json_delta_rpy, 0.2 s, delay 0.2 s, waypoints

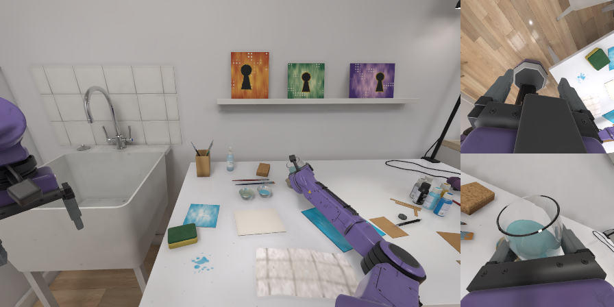R 414 -882 90, 41 -87 -28, -59 -49 65, 78. L 539 -18 255, 0 0 -100, 0 -100 0, 94. Camera 114 -69 533, 63 -67 -40, -73 -68 0

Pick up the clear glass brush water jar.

{"right": {"position": {"x": -34.6, "y": -39.6, "z": -5.0}, "rotation": {"roll": -2.6, "pitch": 2.8, "yaw": -3.1}, "grip": 0.64}, "left": {"position": {"x": -0.4, "y": 1.0, "z": 0.3}}}
